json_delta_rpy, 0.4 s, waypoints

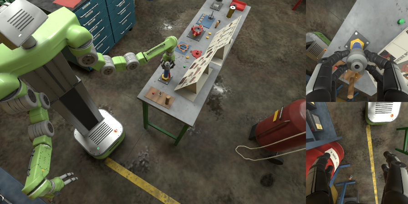R 434 -377 215, 0 0 -100, 0 100 0, 126, tips 18 -74 147, 18 74 147, -18 74 147, -18 -74 147. L 322 694 170, 0 0 -100, 68 74 0, 31, tips 20 23 145, 18 -24 146, -18 -21 145, -18 21 146. Base. Camera 794 -93 1261, -28 37 -88, 76 65 3

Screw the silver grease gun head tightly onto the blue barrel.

{"right": {"position": {"x": -0.3, "y": -0.1, "z": 0.1}, "rotation": {"roll": 0.1, "pitch": 0.0, "yaw": 0.0}}, "left": {"position": {"x": -0.1, "y": 0.7, "z": 0.9}, "rotation": {"roll": 0.1, "pitch": 0.0, "yaw": 0.0}, "grip": 0.26, "thumb": {"thumb_x": 0.0, "thumb_y": 1.5, "thumb_z": 0.3}, "index": {"index_x": 0.0, "index_y": -1.4, "index_z": 0.3}, "middle": {"middle_x": 0.0, "middle_y": -1.4, "middle_z": 0.2}, "ring": {"ring_x": 0.0, "ring_y": 1.5, "ring_z": 0.3}}, "base": {"forward": 0.1, "left": -0.1, "turn_left": 0.0}}
